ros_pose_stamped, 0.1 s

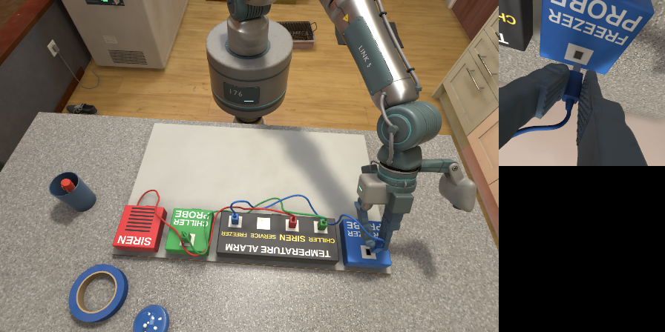R 748 427 1008, 52 12 -84, -18 98 3, 15. Base. Camera 974 191 1574, -53 -10 -85, -20 98 1
pose: {position: {x: 0.7477, y: 0.4266, z: 1.0079}, orientation: {x: -0.081, y: 0.957, z: 0.041, w: 0.276}}
gripper: {position: 0.0148}
base: {forward: 0.0000, left: 0.0000, turn_left: 0.000}

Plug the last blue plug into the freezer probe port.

pose: {position: {x: 0.7483, y: 0.4269, z: 1.0072}, orientation: {x: -0.080, y: 0.957, z: 0.041, w: 0.275}}
gripper: {position: 0.0000}
base: {forward: 0.0000, left: -0.0001, turn_left: 0.000}
